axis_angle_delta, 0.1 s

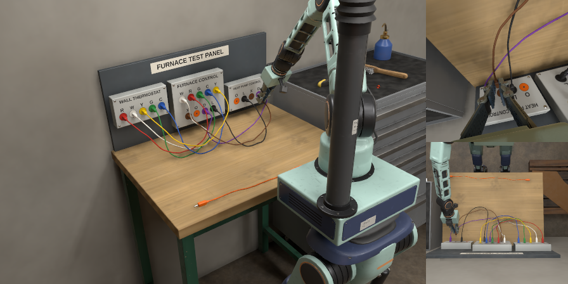R 682 -221 92, 58 0 -82, -1 100 0, 11. Base. Camera -622 742 785, 77 -42 -48, -51 -86 -6

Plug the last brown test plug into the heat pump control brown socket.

position: 0.3 0.0 0.0; rotation: 0.02 0.82 -0.58 0.1; gripper: 0.6
base: 0.0 0.0 0.0
